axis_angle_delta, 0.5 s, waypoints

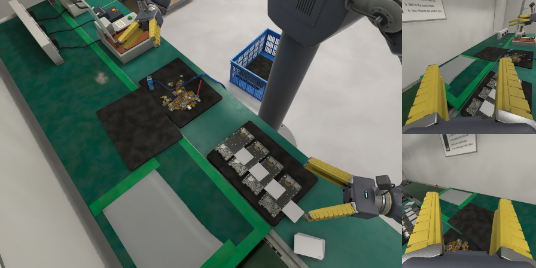R 548 -275 1052, 73 68 -5, 65 -72 -24, 110. L 413 428 1012, 70 -71 -3, -71 -70 -1, 110. Camera 696 434 1608, -22 -43 -88, -84 54 -6

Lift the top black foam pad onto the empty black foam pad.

right position: -14.1 5.8 -9.5; rotation: 0.49 -0.21 -0.84 21.1
left position: -9.9 1.4 -5.1; rotation: -0.90 -0.07 0.43 34.9
